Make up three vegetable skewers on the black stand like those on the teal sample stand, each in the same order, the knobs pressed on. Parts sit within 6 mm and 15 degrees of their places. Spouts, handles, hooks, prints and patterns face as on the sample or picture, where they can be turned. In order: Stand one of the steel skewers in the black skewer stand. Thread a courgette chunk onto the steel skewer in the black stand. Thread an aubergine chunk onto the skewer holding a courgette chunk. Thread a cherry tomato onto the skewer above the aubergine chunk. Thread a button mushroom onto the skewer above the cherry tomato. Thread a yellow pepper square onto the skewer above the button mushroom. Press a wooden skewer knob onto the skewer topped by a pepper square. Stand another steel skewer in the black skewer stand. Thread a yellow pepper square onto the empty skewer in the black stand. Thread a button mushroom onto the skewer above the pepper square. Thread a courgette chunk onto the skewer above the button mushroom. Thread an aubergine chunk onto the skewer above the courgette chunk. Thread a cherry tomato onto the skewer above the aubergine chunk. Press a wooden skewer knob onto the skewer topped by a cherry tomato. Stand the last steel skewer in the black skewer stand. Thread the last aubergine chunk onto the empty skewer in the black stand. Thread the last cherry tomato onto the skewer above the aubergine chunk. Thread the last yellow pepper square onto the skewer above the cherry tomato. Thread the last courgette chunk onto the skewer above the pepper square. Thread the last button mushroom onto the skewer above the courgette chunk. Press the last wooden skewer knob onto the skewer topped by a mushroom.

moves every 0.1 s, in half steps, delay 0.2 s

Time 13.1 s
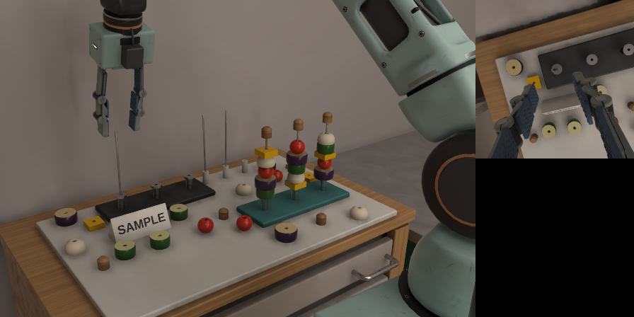C522 R446574483486597519581500559049e518485414

R556542431495500497500
R550558438496500495500
R541572447496500495500
R531582460
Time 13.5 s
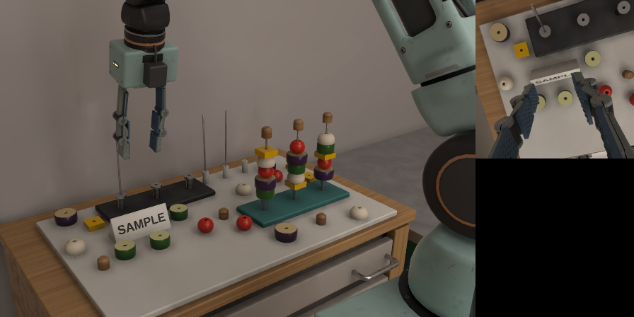C522 R458581467488598516581500559049e527475405

R524590470496500498500
R515588481
R509578489
R506558494
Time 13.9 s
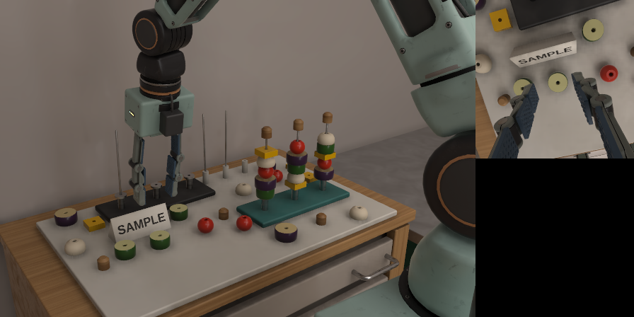C522 R464599459489598514581500559049e526475404

R501536498
R500516500
R500506500
hold
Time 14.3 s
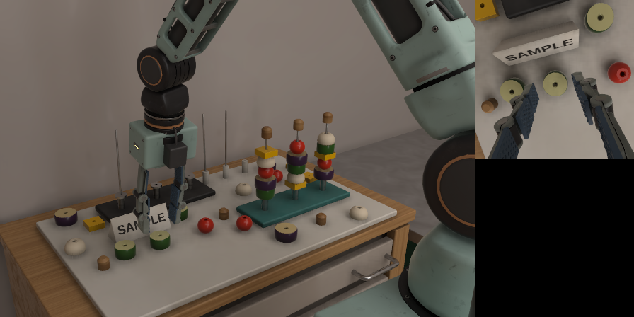C522 R465610458490599514581500559049e521479408

hold
R500502500
R500506500
R500510500
R500512500
R500512500
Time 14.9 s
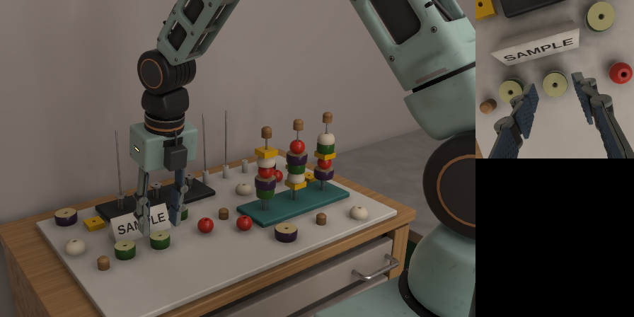C522 R465611458490598514581500559049e521480408

R500512500
R500512500
R500512500
R500512500
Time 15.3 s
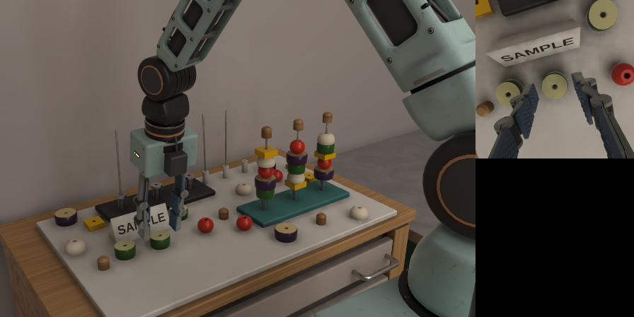C522 R465614458490598514581500559049e520481409

R499512497
R499512497
R500510500
R502510501
